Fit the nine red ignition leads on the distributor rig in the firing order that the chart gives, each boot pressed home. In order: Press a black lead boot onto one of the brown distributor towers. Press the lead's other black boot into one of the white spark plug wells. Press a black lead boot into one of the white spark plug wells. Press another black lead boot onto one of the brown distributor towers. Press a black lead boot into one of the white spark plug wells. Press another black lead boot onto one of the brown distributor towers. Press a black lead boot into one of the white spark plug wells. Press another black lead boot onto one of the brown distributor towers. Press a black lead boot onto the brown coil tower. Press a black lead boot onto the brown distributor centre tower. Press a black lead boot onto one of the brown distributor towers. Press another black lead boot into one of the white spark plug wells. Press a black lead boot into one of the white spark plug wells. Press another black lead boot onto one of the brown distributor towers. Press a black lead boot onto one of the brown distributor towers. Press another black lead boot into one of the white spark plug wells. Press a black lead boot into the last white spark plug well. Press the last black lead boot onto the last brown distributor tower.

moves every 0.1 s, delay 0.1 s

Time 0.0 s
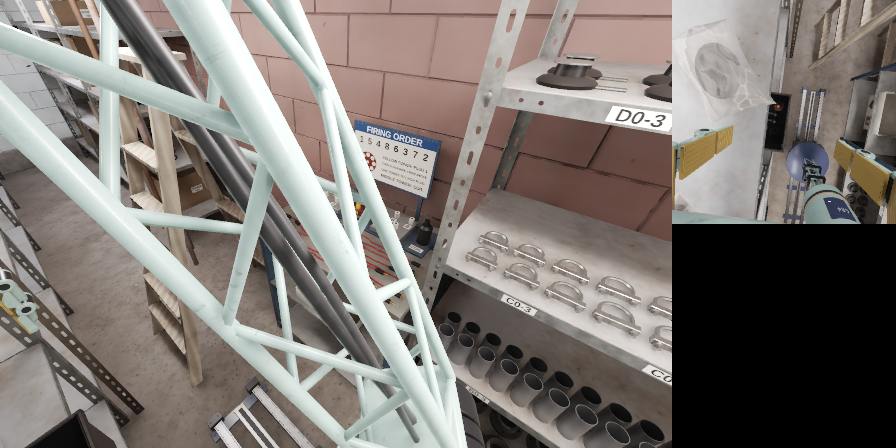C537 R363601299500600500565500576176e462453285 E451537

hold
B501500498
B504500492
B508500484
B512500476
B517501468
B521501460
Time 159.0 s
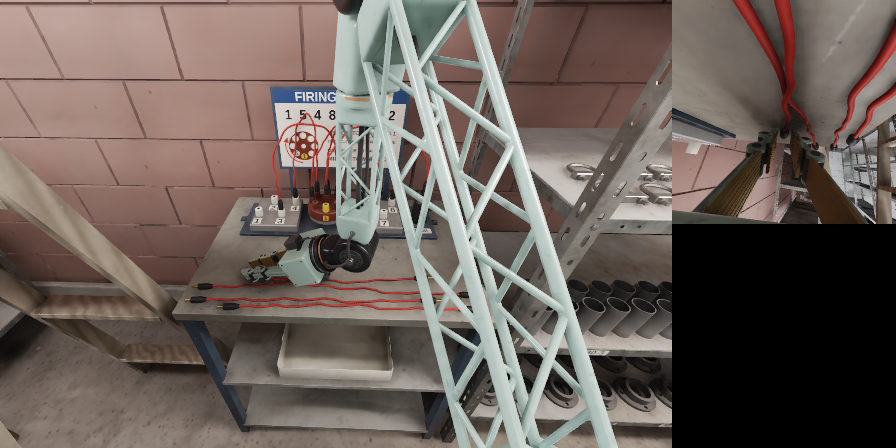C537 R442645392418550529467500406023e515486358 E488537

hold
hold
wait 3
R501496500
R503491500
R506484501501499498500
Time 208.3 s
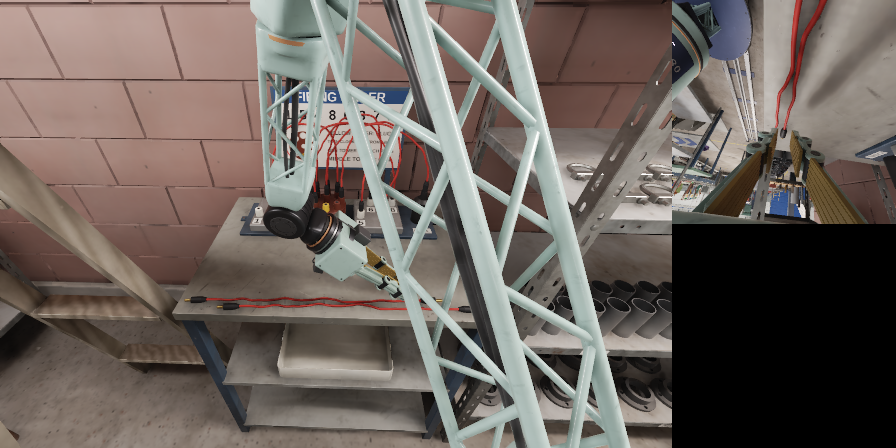C537 R540635368574567501498500600025e501469330 E488537

hold
R502501500500500499500
R510502500500501496500
R519505501500501492497
R529508502500501488500
R533510501500501485500
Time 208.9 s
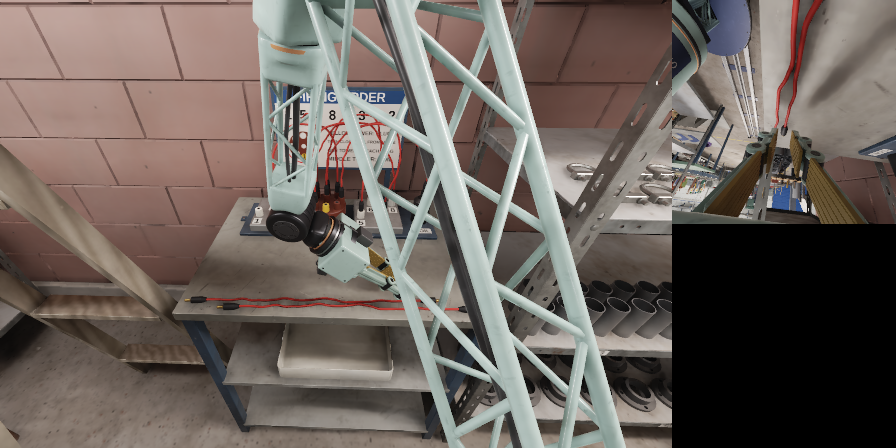C537 R544636368577563500499500600026e499472334 E488537

R528513501500500488500
R518513500500500493500
R510511499
R506509501
R503505502
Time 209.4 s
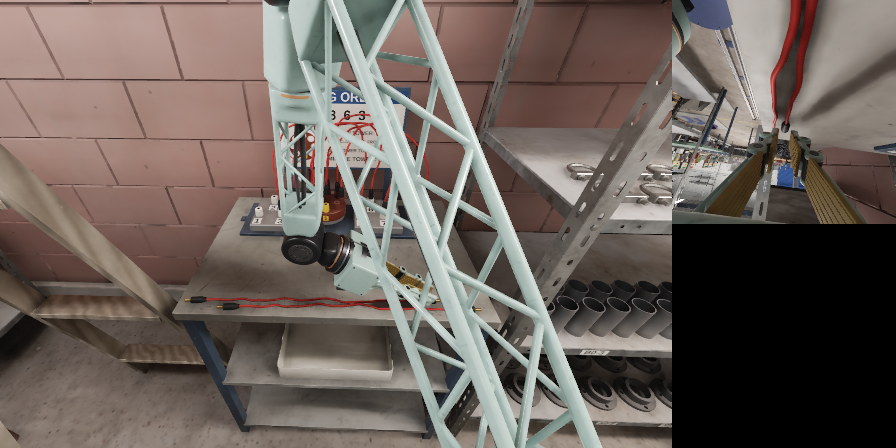C537 R556642368586550499501500600022e495484348 E488537

R501502503
R499500504
R500500504
R500502502
R500503500
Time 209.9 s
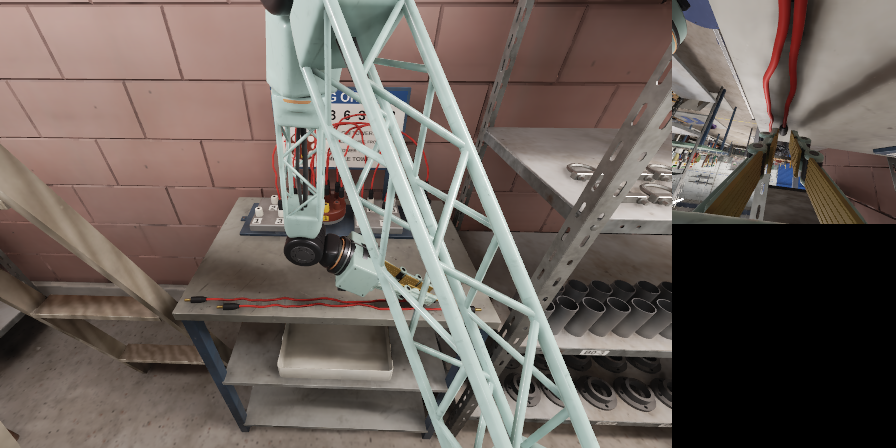C537 R557644370586550499501500600023e495485350 E488537

R500504499
R500504499
hold
hold
R500500500500500500477
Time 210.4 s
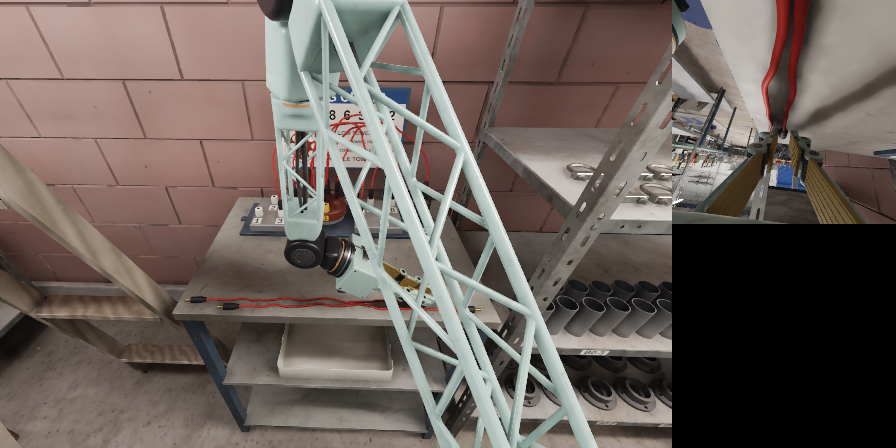C537 R557645370586550499501500600022e494487351 E488537

hold
hold
R500500500
hold
hold
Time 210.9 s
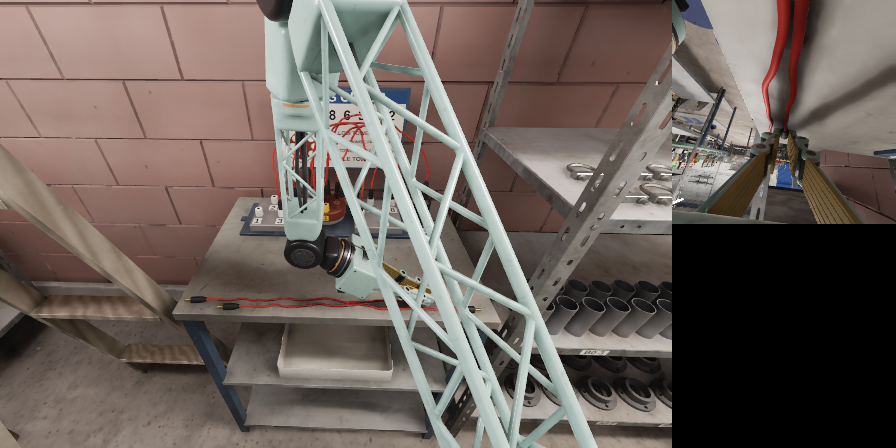C537 R557645370586550499501500600015e494487351 E488537

R499496500
R498492501
R495484503501501502500
R492479508502502504500
R488476514504504508500
R486478522505506511500
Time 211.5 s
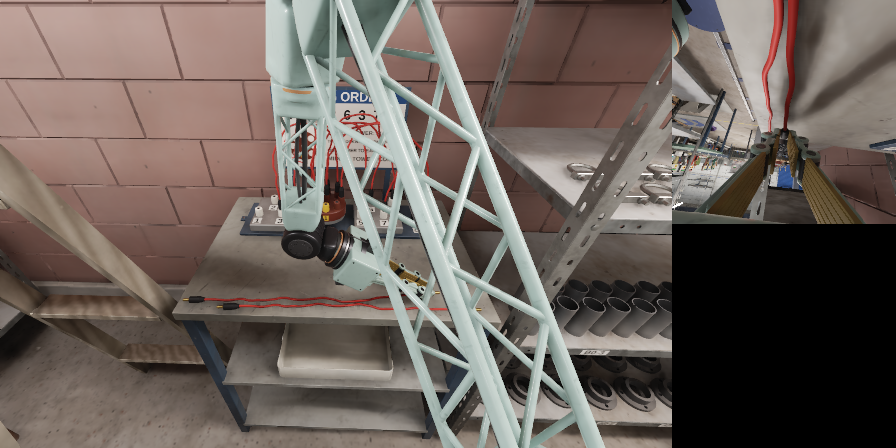C537 R554639371585553499502499600015e497481345 E488537

R486479526507507514500
R486482528508507515500
R485482528508507515500
R484483528508507516500
R485484527508507516500
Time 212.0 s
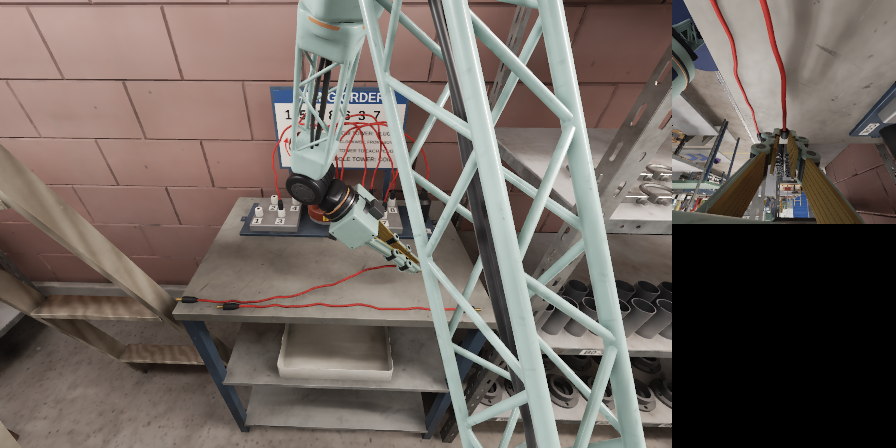C537 R547629384570571496516490598015e513467332 E488537

R485485527509507516500
R485486526509507516500
R485486526509507516500
R485487526509507517500
R484488525509507517500
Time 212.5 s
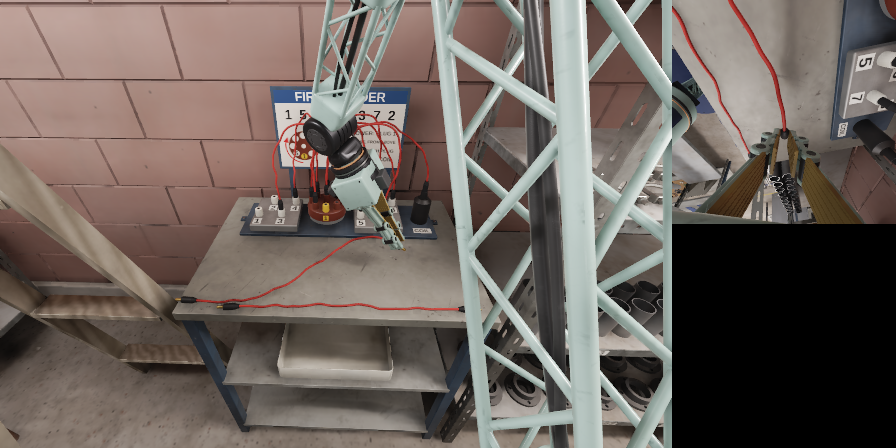C537 R539621398548588499533483593015e524459323 E488537

R484488524509507517500
R484489524508507517500
R485490524508507517500
R484491523509507517500
R484492522509507517500
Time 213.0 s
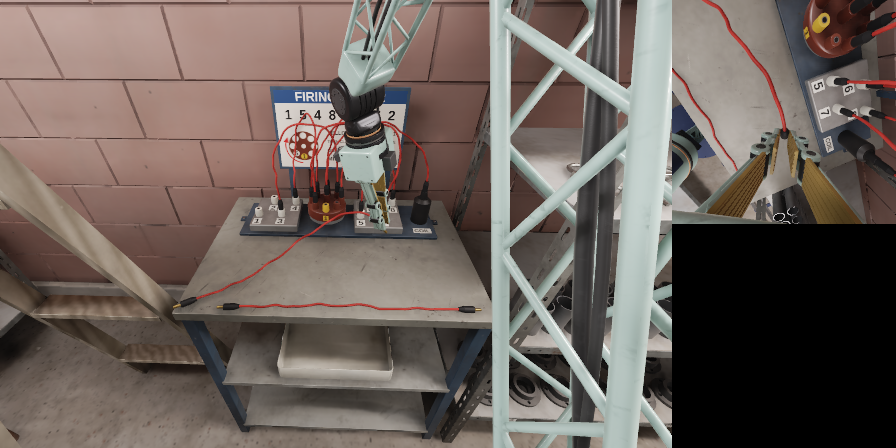C537 R530614411522597507550482585015e533455317 E488537

R484492522509508517500
R484492522509508517500
R484492521509507517500
R484494521509507517500
R485495521508507517500
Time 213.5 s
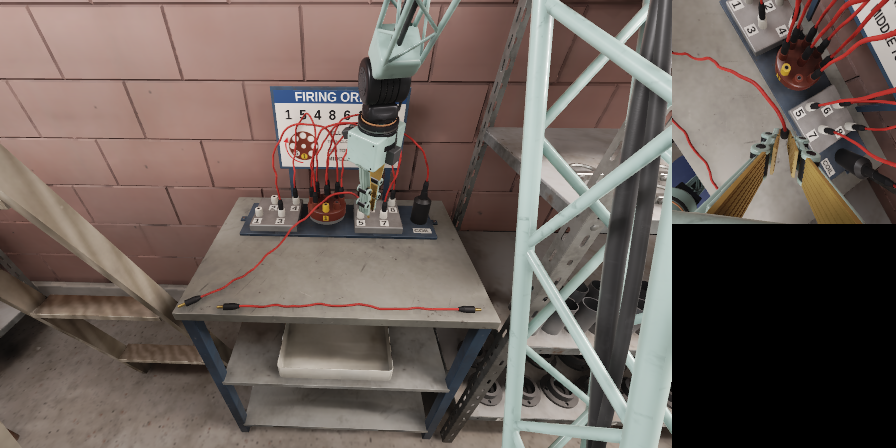C537 R522610422496598521566487574015e539453314 E488537

R485496519508507517500
R485497519508507516500
R484499520508506514500
R483501523506505512500
R481504524504503509500
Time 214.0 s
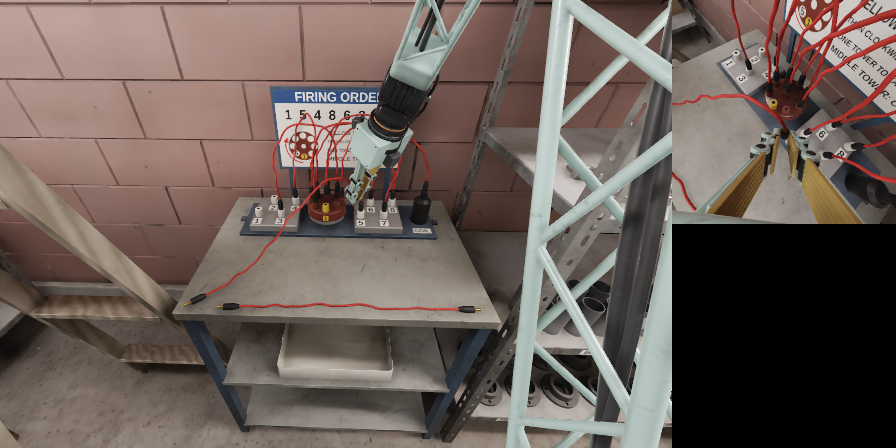C537 R514607433475590535577496564015e543453315 E488537

R480506525503502505500
R482509521
R486510516
R491508509
R495505504
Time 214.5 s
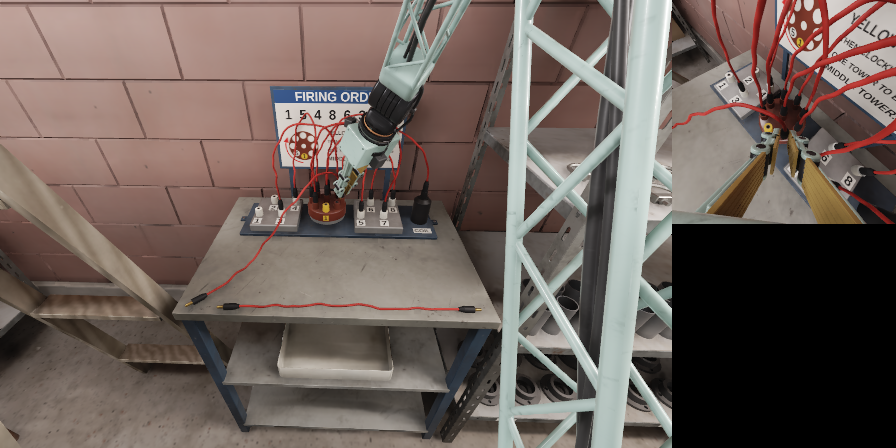C537 R505610444470587539579500561015e541458324 E488537

R499502501
R500501500500500501500
hold
hold
hold
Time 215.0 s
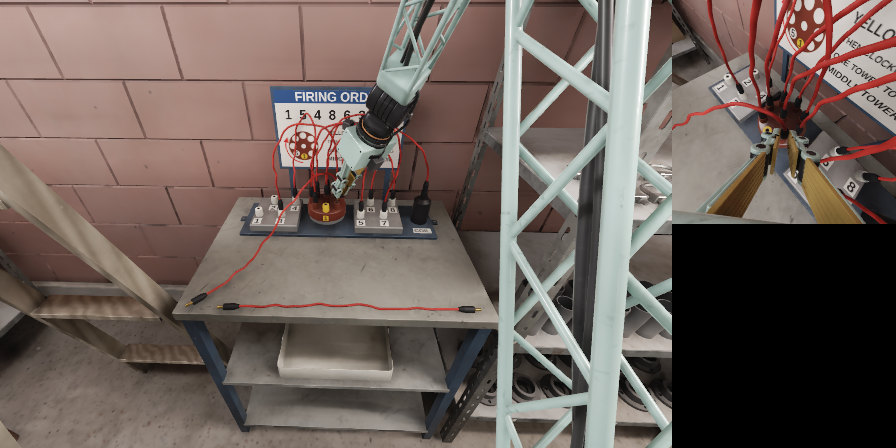C537 R504612446469586540579500562015e540459326 E488537

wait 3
R500503499500499501500
R500506499499498502500
R499508500
R498508502
R499507501
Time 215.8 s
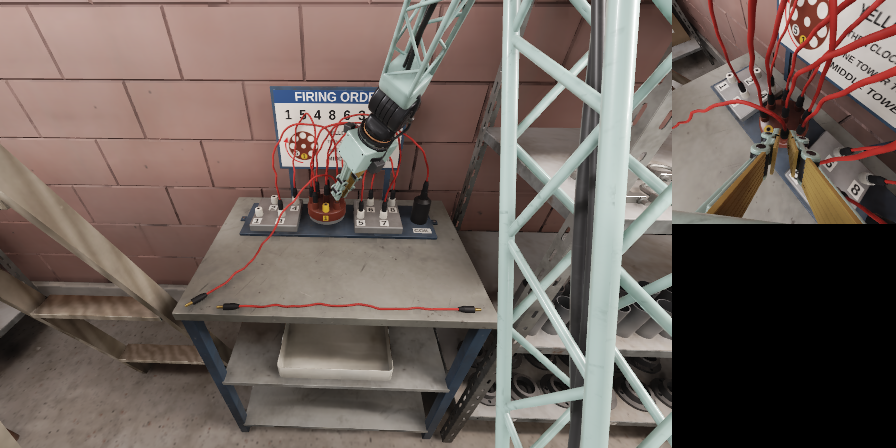C537 R504614445467586538578502563015e541460328 E488537

R500506500
hold
hold
R500502500500500500500
hold
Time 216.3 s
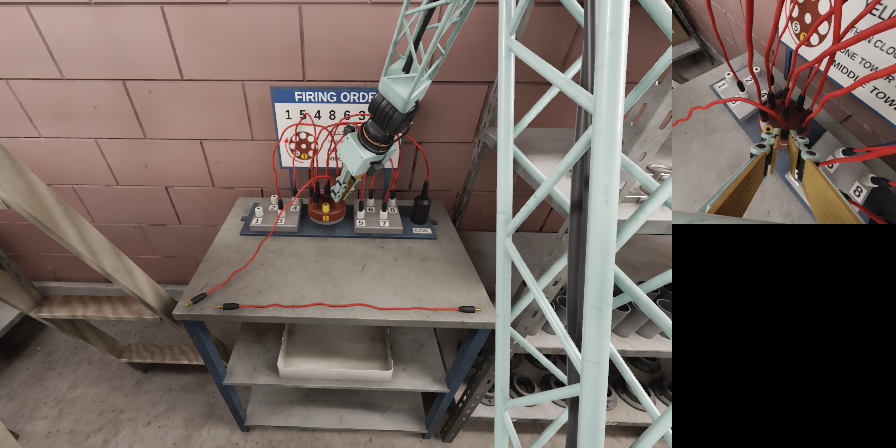C537 R503616446467586538578502563015e541460329 E488537

hold
R500507500
R500513500
R500516500
R500516499
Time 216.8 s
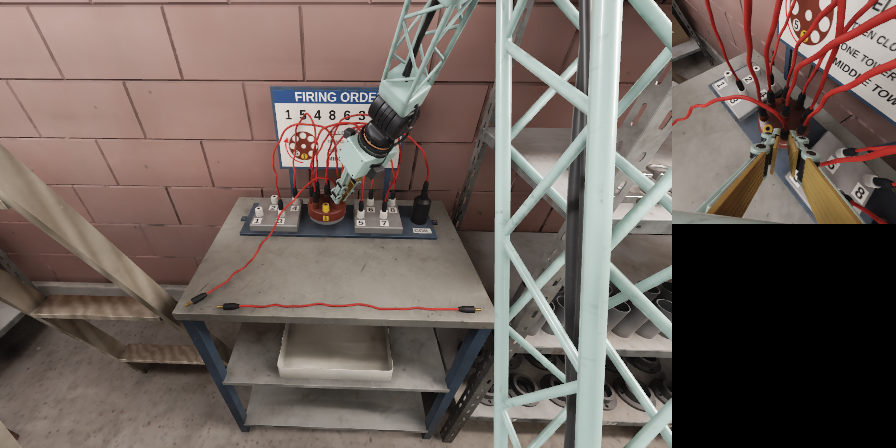C537 R503617446466586539578502563015e541461330 E488537

R500516500
R500511500
R500505500
R500500500
R499499499
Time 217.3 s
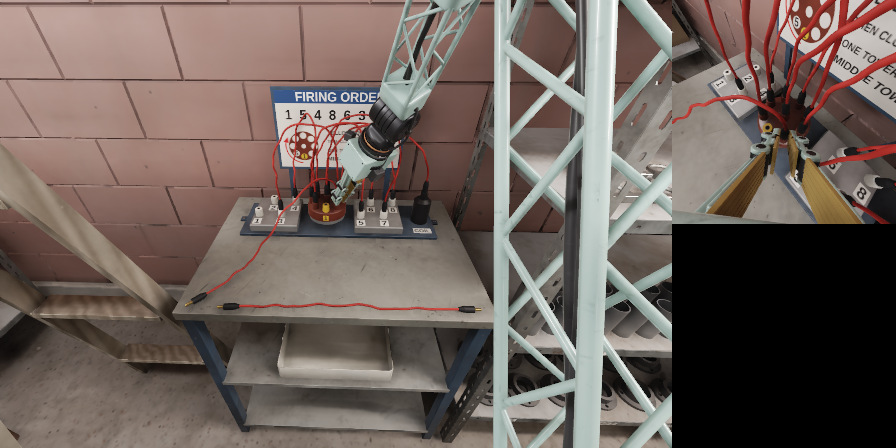C537 R504619446466586539578502563015e541461331 E488537

hold
R500499500
hold
R500499500499500500510
R500500499
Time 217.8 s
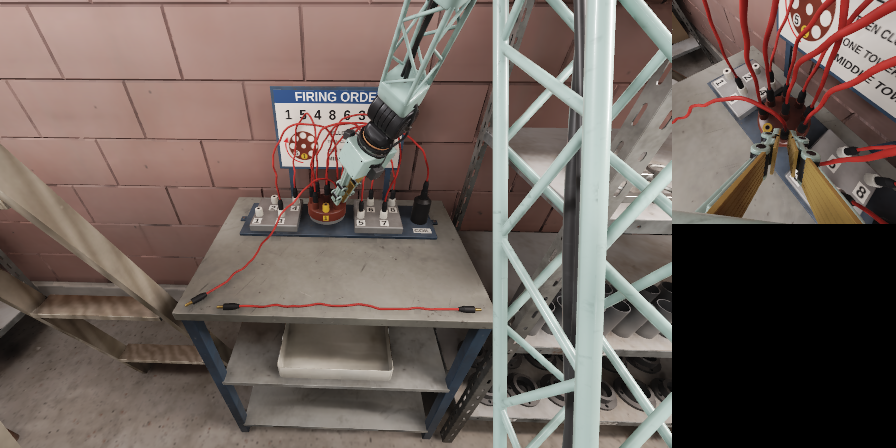C537 R504618446467587537578502563015e541462331 E488537

hold
R502499498500500500500
R504496495
R510491488
R514486481
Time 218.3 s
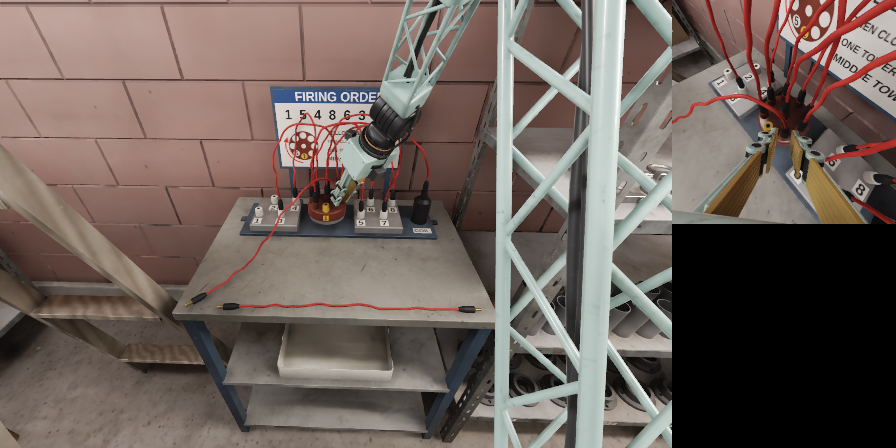C537 R505617444467586539578502563026e541461330 E488537

R511485474497502500500
R502489469494504500500
R487494467492506500500
R474498468489508500500
R465501469487509500500
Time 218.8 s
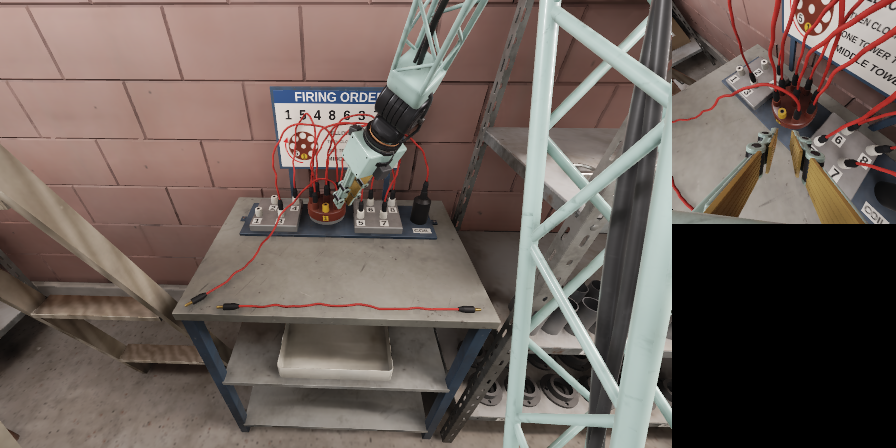C537 R505612429468588535582507557026e542455317 E488537

R462502470486510500500
R460502469485510501500
R458503469484511501500
R458505469483512501500
R458505470483512502500
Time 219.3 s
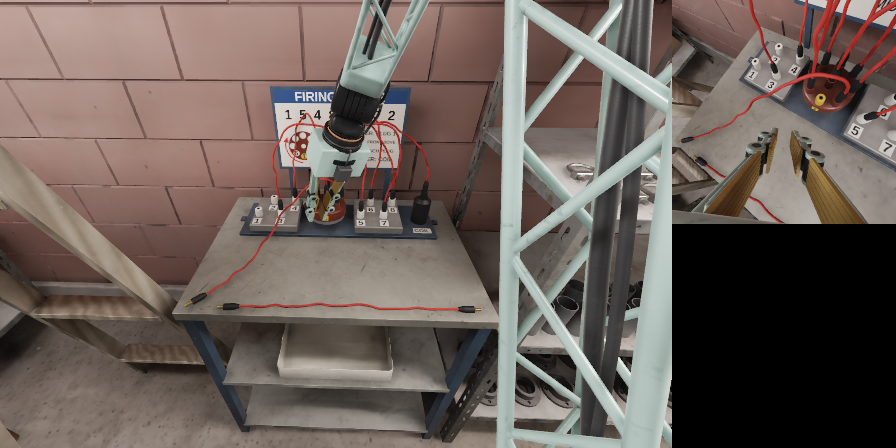C537 R485612413473595519591519536026e533453313 E488537

R460506472483512502500
R461506473483512502500
R462507475483512502500
R463508476483512503500
R465507478483512503500
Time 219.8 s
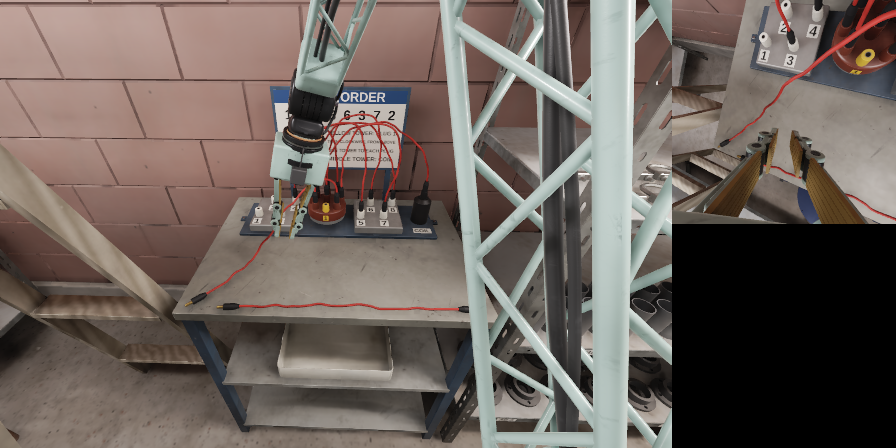C537 R467615400474597500596525510026e522457317 E488537

R466509480483512503500
R468510483483512503500
R470511484483512503500
R471511485484512503500
R472511487484513503500
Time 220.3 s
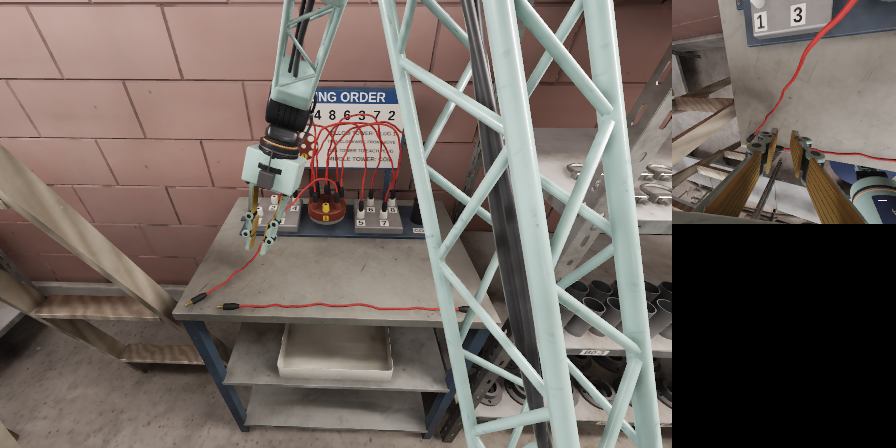C537 R449620389469593477594526478026e513463327 E488537

R473511489484513503500
R475513491483513503500
R476514492483513503500
R478515495484513503500
R480515496484513503500
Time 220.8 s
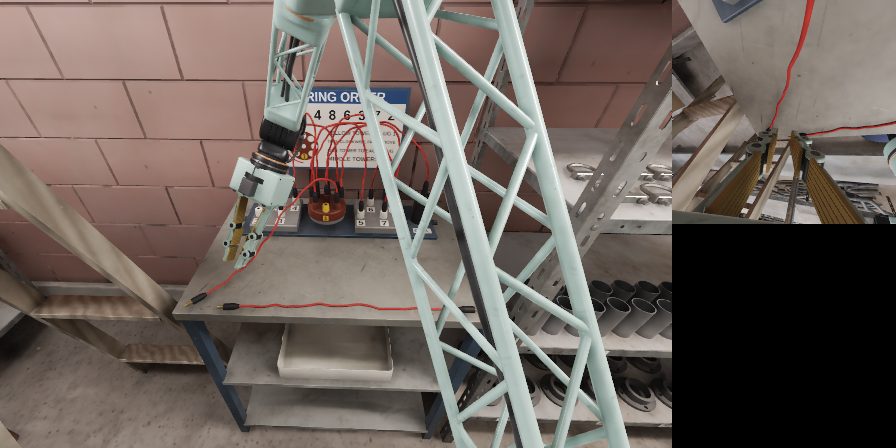C537 R435626384461583461585518451026e507473339 E488537

R481515498484513502500
R483516500484513502500
R485515501485512502500
R489513502488510503500
R492509501492507502500
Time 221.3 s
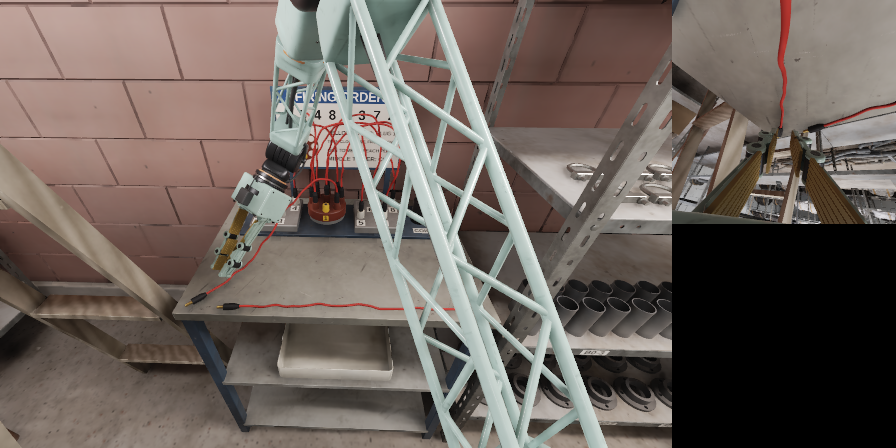C537 R427633383450571450572503431026e502485353 E488537

R496505501496504501500
R498502500498502501500
hold
hold
hold
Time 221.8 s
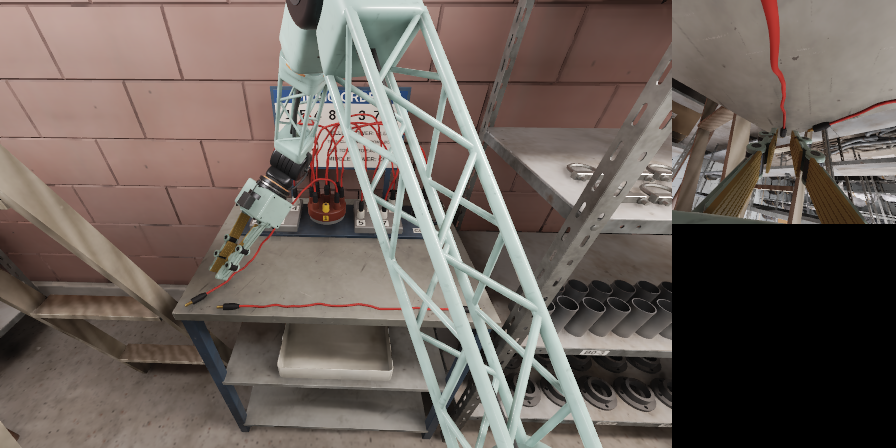C537 R425635383446567449569499427026e502489357 E488537

R496502497499500502500
R491504492497500504500
R484507485494500507500
R479509480492499509500
R478513480492499509500
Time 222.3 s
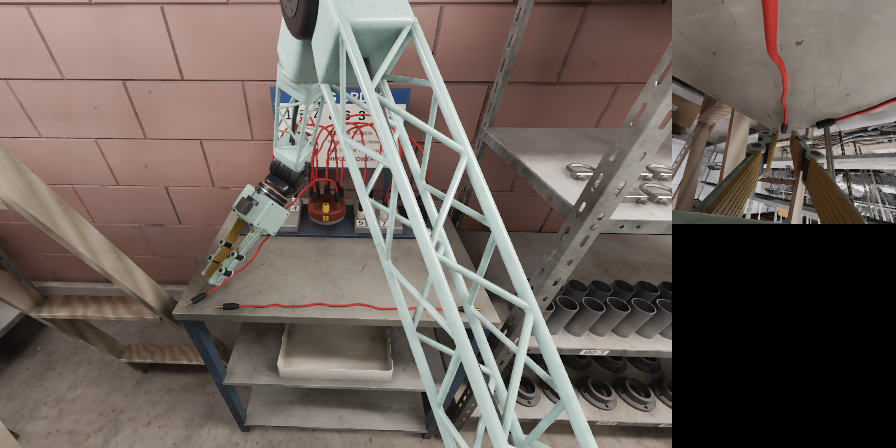C537 R421637380443562446569500427026e500492359 E488537

R481515482493500507500
R488515487495500505500
R493514493
R497510498
R499506499
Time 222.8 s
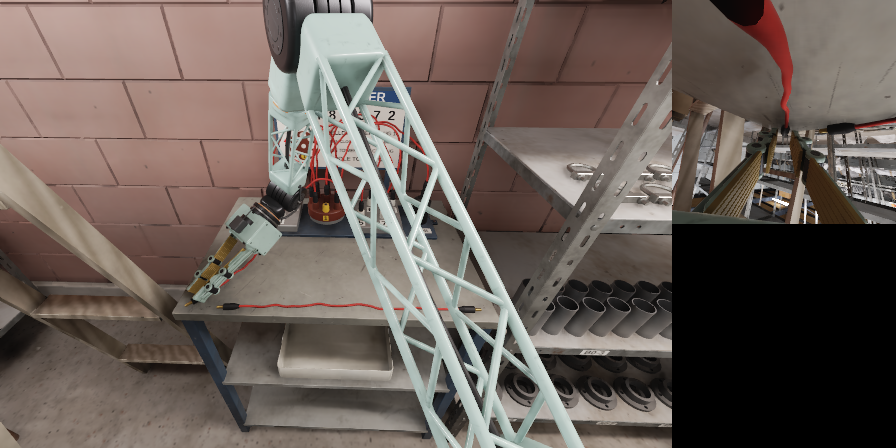C537 R413644372438550440570500428026e494502366 E488537

hold
hold
R500500500500500500474
hold
R500500500
hold
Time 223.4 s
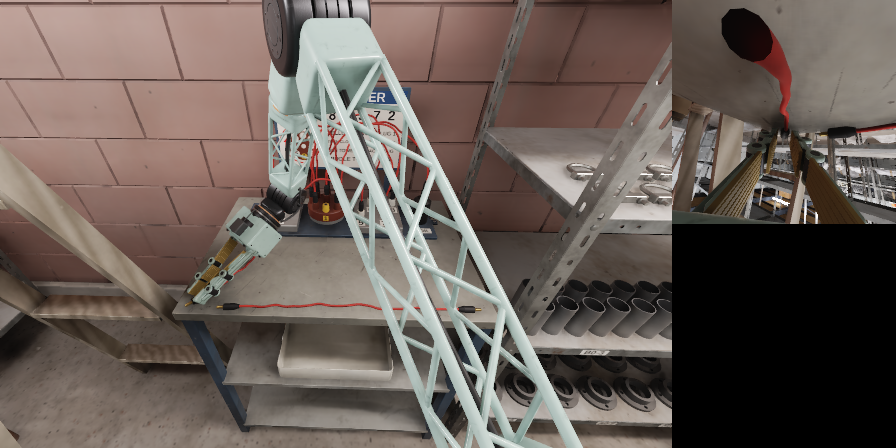C537 R413645372438550440570500428020e493503367 E488537

hold
hold
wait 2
R501496500
R502491501501500499500
R504483504503500498500
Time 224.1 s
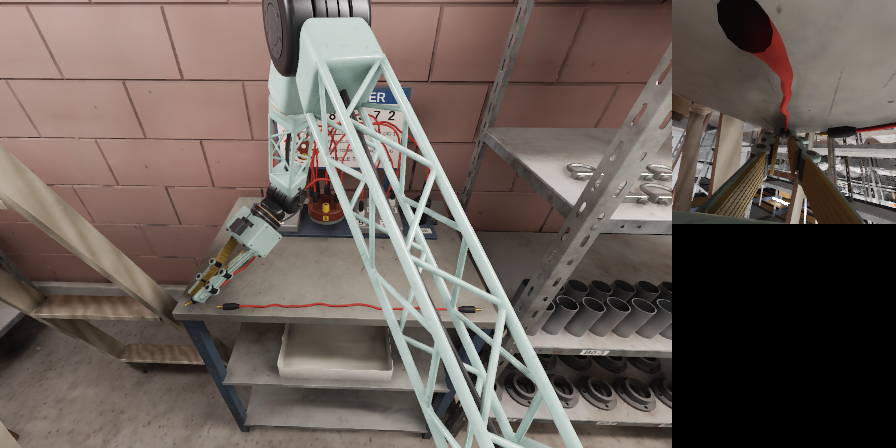C537 R413645372438550440570500428015e493503367 E488537

R506477506505500497500
R509473507508500494500
R511474508511500491500
R513478510514500489500
R514481513516500488500
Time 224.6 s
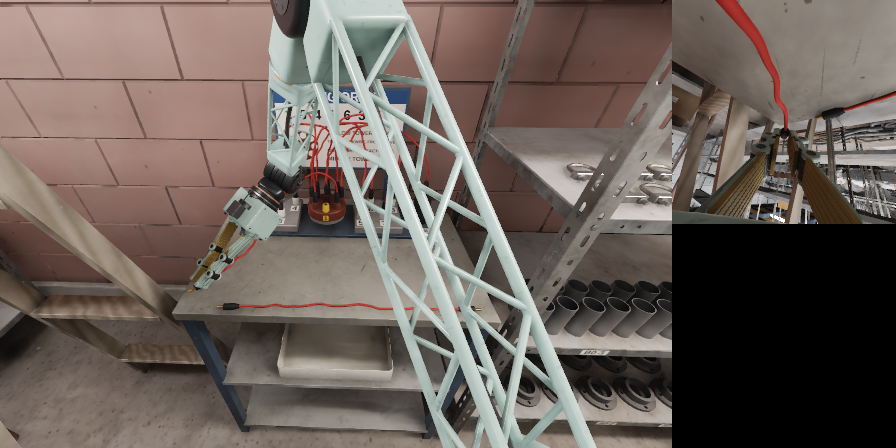C537 R417633375441560446569503428015e498489356 E488537

R516483514516500487500
R518484516516500486500
R518486519516500486500
R519487521517500487500
R519488522517500486500
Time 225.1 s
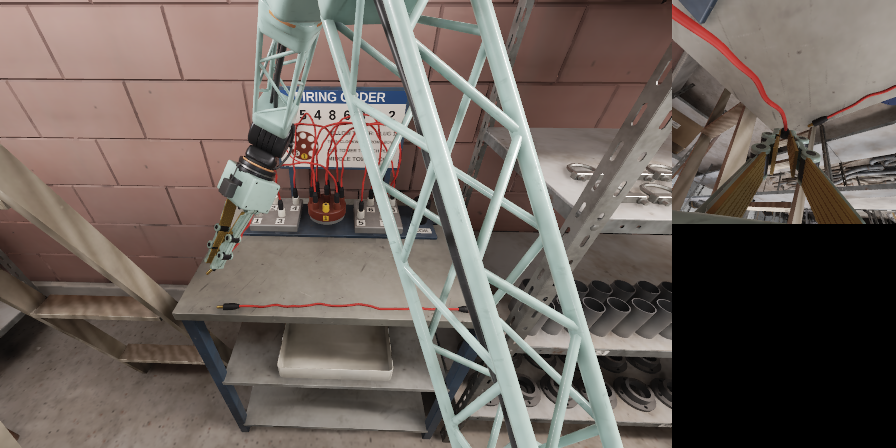C537 R425625383456583466570508429015e503473337 E488537

R519489523516500486500
R517490526516500486500
R516491528516500486500
R515492531516500485500
R514493533516500485500
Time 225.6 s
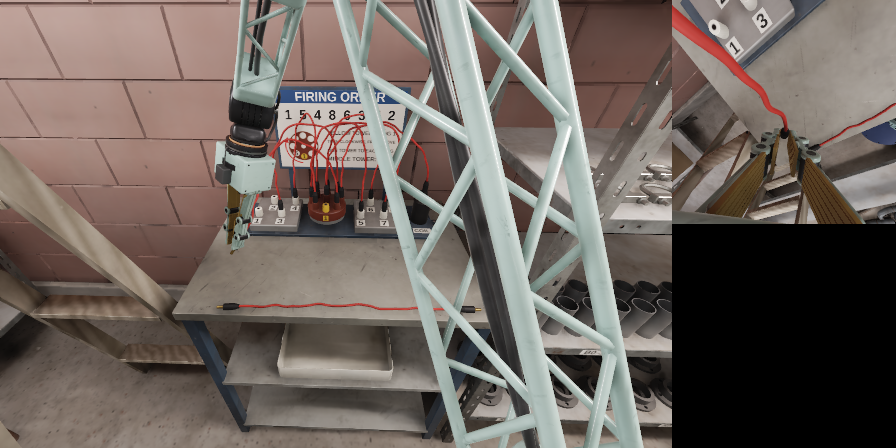C537 R435619396475596490572511432015e504465325 E488537

R510495535516500485500
R508495538516500485500
R504496542516499484500
R500497545516499484500
R494499548515499484500
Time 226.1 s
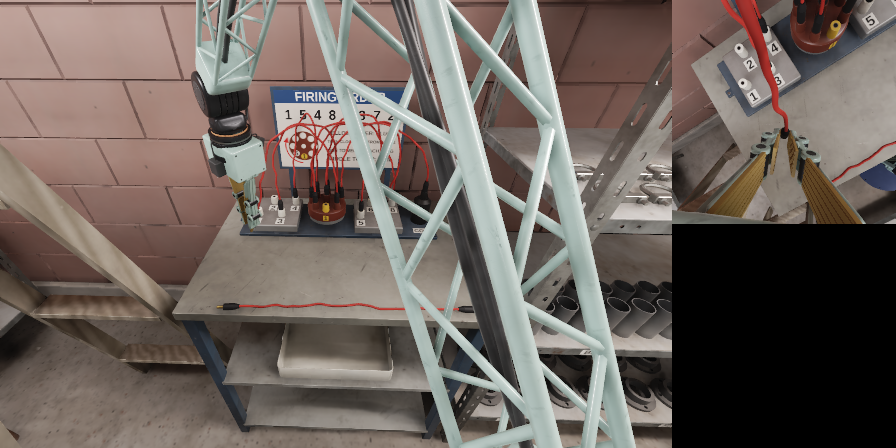C537 R440616415499599514575510435015e498466323 E488537

R490500551515499484500
R484502552513498485500
R481502551512498487500
R481504549510498489500
R486504546509498491500
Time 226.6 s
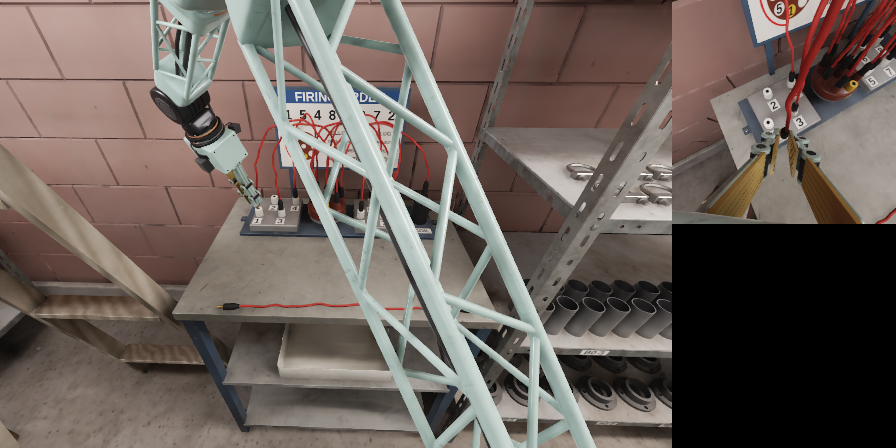C537 R435615441523592532579503438015e481480333 E488537

R499505543507498494500
R511506539505498497500
R519506535
R521507530
R518507523
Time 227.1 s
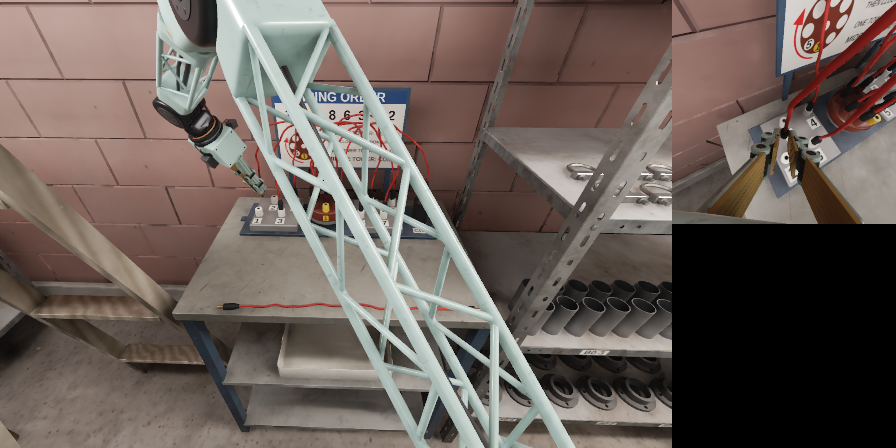C537 R435617462531587539580499440015e475493345 E488537

R513509517
R507507509
R503505504
R501502501
hold
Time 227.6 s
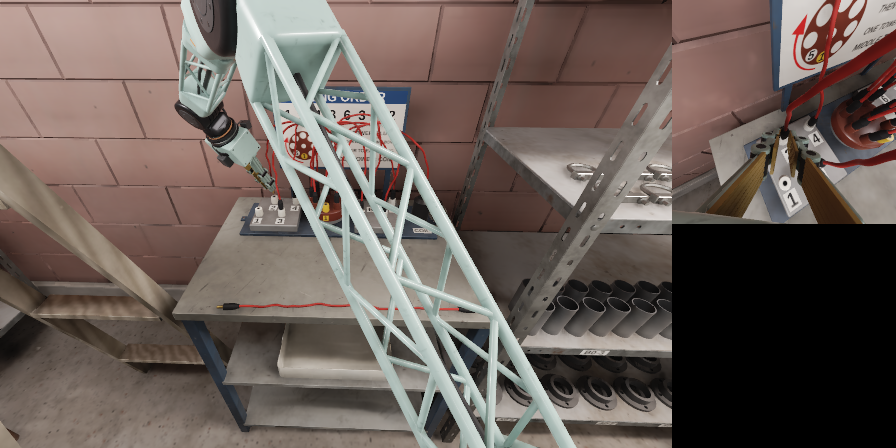C537 R441620470530586540580500440015e478495350 E488537

hold
hold
R500505500499501499500
R499509500498502497500
R499512500
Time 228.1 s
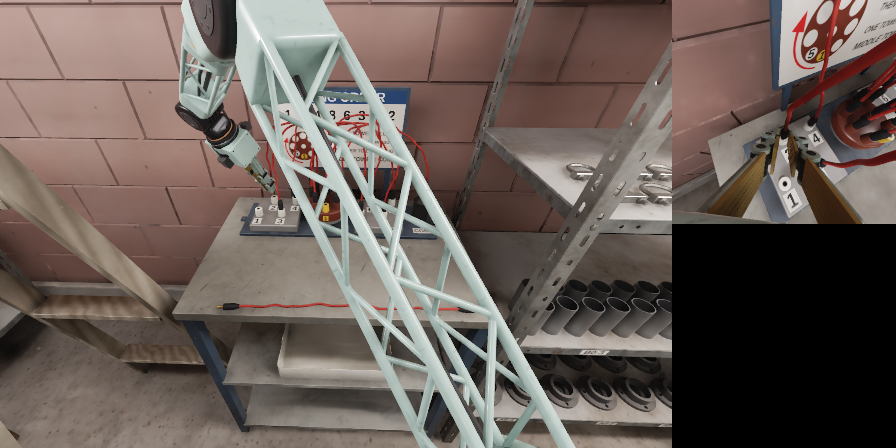C537 R441622470531586540580499440015e477496350 E488537

R500510500
R500507500
hold
hold
hold
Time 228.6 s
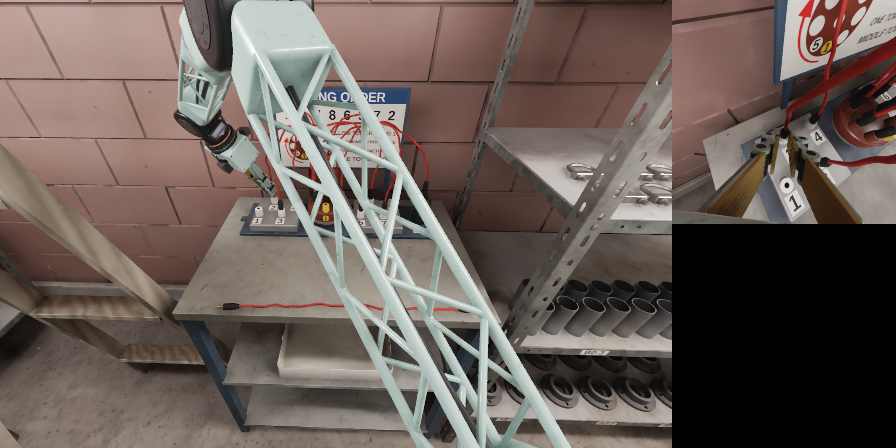C537 R441625470533586539579497439015e475499352 E488537

R501507500
R501513500
R500517500
R500515499
R500515500
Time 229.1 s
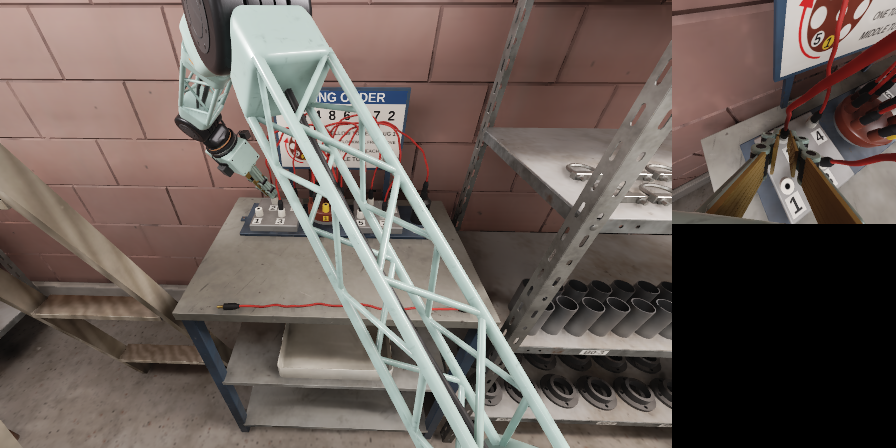C537 R441628470534585540579498439015e474500353 E488537

R500510500
R500505500
R500499500
R500498500
R500498500
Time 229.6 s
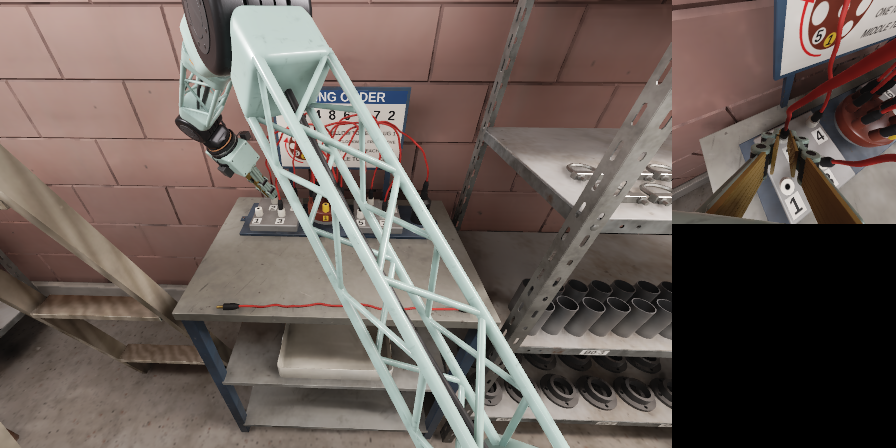C537 R441628470533586539579497439015e474500353 E488537

hold
hold
R500499500499500500510
hold
R499498498
R496496495
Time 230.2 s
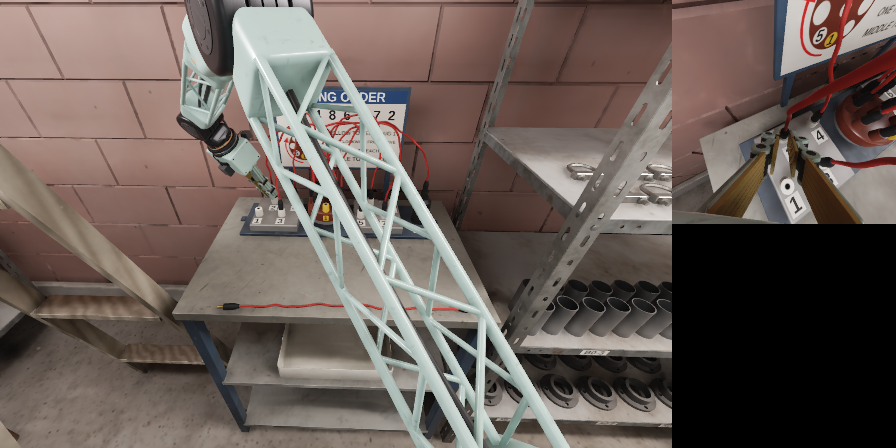C537 R441628470533586538579497439018e475500353 E488537

R491492489
R485487482
R480485474
R478488469500501501500
R487492464498503503500
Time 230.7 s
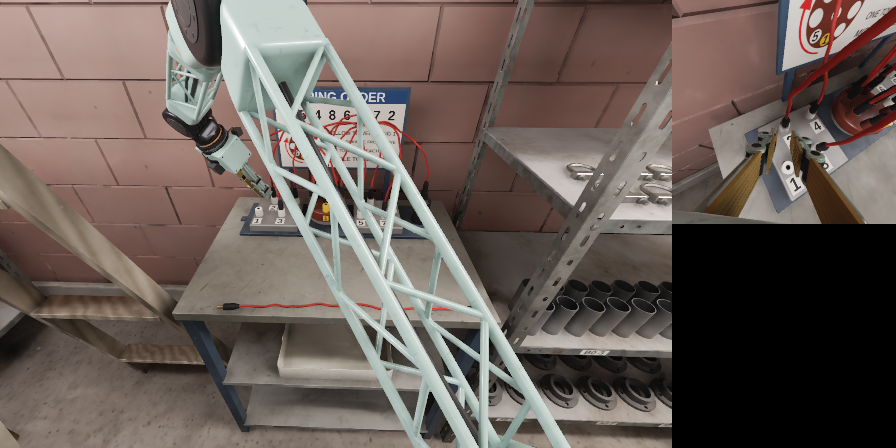C537 R435623463533586538579497439026e473497348 E488537

R499494460496504506500
R515496459494506510500
R526497457492508513500
R532498457491509515500
R532499456490509516500
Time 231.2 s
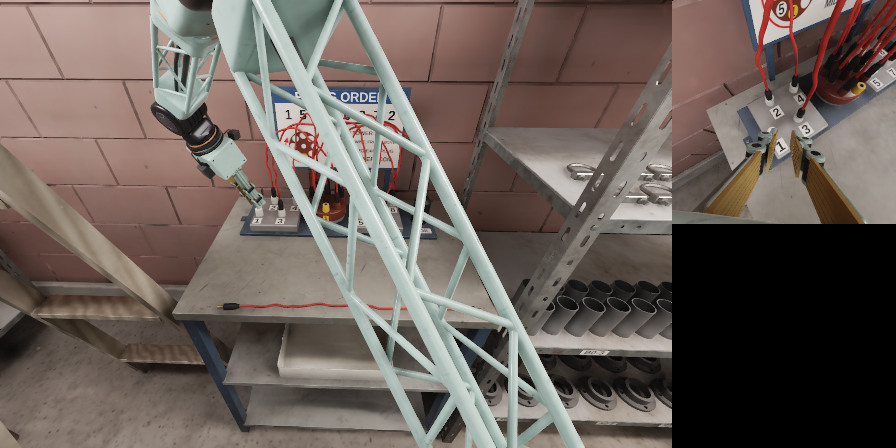C537 R435620444526590534575503434026e480483336 E488537

R530500456489509516500
R528501457489509516500
R525501457489510516500
R522502458489510516500
R519503460489509516500
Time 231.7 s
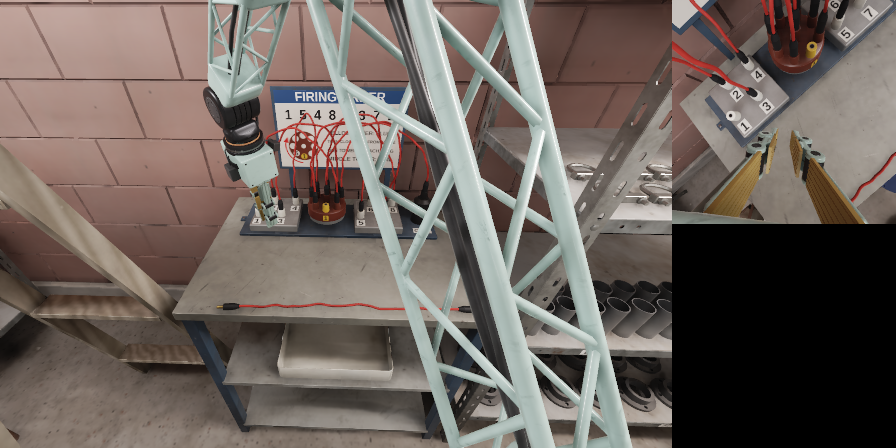C537 R451621419502598518560513421026e501466325 E488537

R517505461490509516500
R514505462490509516500
R511506463490509516500
R508507464490508516500
R505507465490508516500
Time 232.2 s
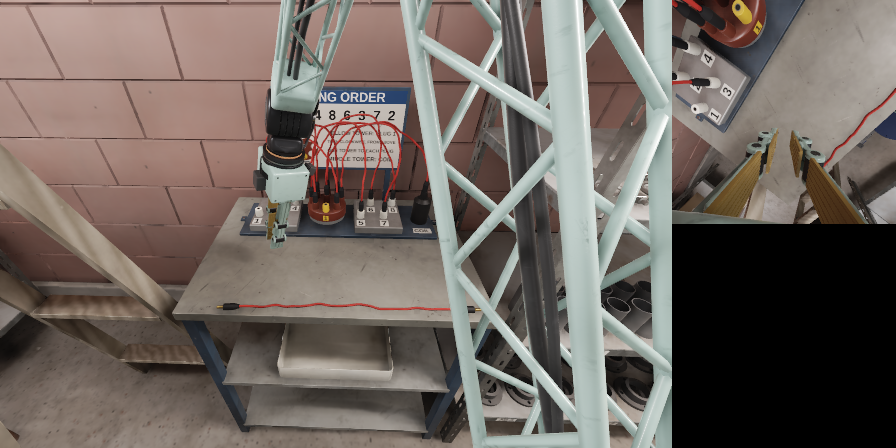C537 R459623399476597506542516411026e517458318 E488537

R503508466490508516500
R500510467490508516500
R497511468491508516500
R494512470491509516500
R492513471491509516500
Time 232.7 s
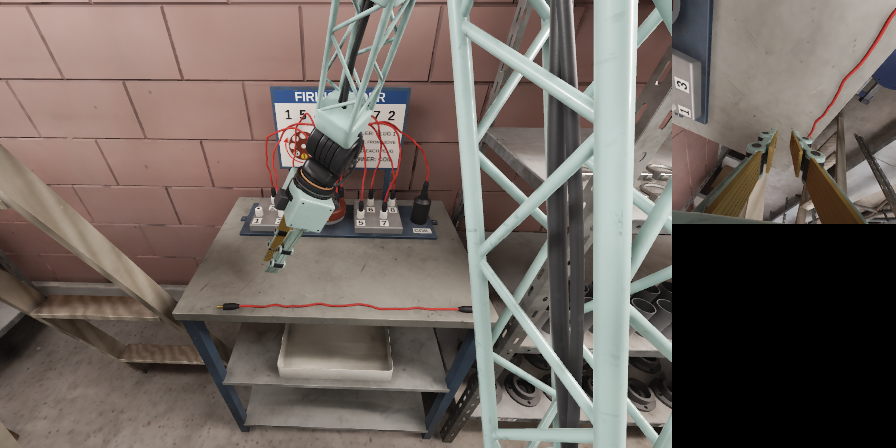C537 R460628380451587498524512404026e525457318 E488537

R490513472491508516500
R488513474492508516500
R488512478493507514500
R491509485495505510500
R494505492497502506500
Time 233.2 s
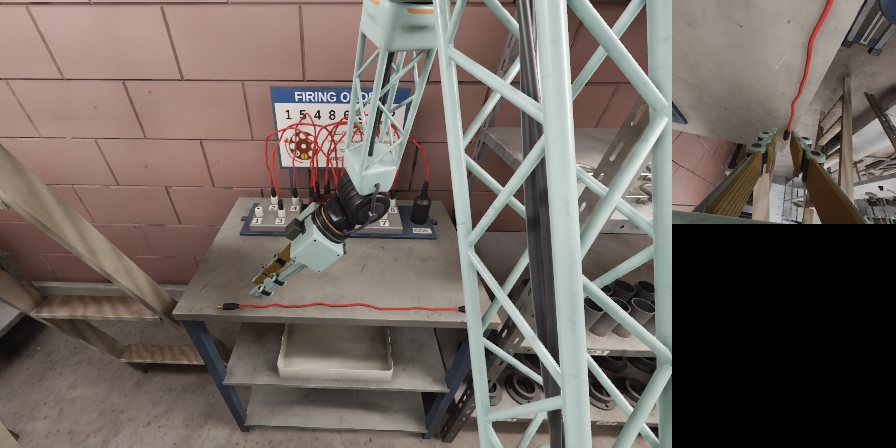C537 R454634366430571498506503400026e525463330 E488537

R498502497498501504500
hold
hold
R499500500500499500500
hold
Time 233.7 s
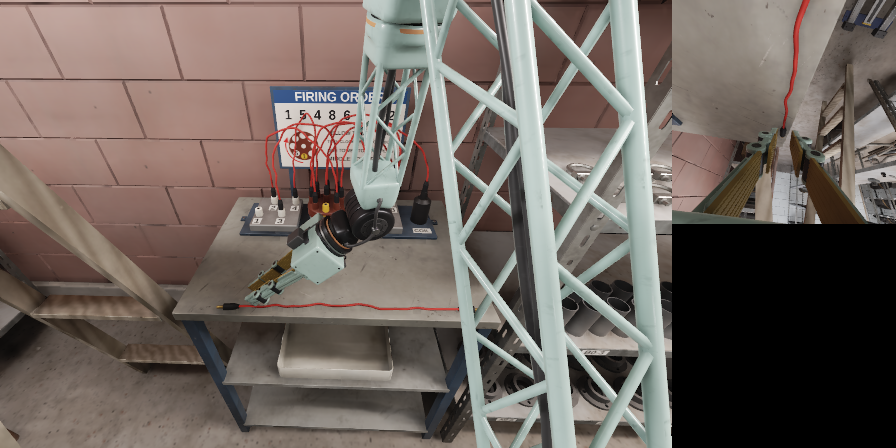C537 R453635364425567498503500400026e525465335 E488537

R495502500500500502500
R489504500500500505500
R479508500499500509500
R472510499499500513500
R471513500500500513500
